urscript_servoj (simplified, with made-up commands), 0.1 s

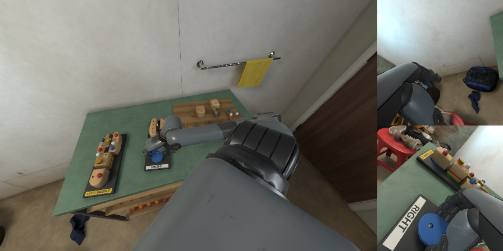R joints -10 62 -26 134 44 -50 3, 410 -197 40, 0 0 -100, 71 70 0, 52, tips 17 11 124, 27 81 125, 6 80 125, -13 42 57. L joints -10 63 45 133 75 -98 20, 414 443 356, 0 0 -100, -100 0 0, 96, tips 17 13 122, 29 -106 123, 6 -107 125, -18 -107 121. Torso joints 660. Base. Head -52 50. Camera 97 -61 631, 39 -51 -77, -79 -61 0
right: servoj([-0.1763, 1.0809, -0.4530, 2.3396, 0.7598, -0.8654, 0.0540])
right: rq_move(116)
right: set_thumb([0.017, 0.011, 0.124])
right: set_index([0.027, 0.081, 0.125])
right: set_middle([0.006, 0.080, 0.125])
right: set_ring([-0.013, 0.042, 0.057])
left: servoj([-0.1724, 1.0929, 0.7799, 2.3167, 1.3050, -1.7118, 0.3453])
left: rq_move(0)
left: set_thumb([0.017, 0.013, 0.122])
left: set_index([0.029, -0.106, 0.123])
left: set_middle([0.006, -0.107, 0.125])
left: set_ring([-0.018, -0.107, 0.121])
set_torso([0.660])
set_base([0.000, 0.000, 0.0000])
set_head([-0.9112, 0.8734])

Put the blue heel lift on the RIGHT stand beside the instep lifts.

right: servoj([-0.1763, 1.0720, -0.4643, 2.3274, 0.7485, -0.8576, 0.0498])
right: rq_move(156)
right: set_thumb([0.018, 0.026, 0.123])
right: set_index([0.026, 0.073, 0.124])
right: set_middle([0.006, 0.073, 0.124])
set_base([0.000, 0.000, -0.0001])
